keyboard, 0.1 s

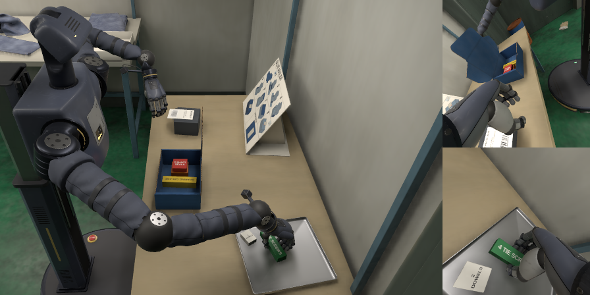R 216 977 722, -6 100 -3, 91 7 41, 32, tips 15 21 125, 21 68 126, 4 69 125, -13 68 122, -28 71 109. L -254 864 1298, 0 100 0, -41 0 91, 34, tips 15 -23 124, 21 -72 125, 4 -71 125, -12 -72 122, -28 -74 109. Base. Camera 1780, 3 63 78, 100 -4 0

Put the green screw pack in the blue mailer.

R> x15 thumb 1 3 -1 index 0 -1 -1 middle 0 1 0 little 0 -2 0
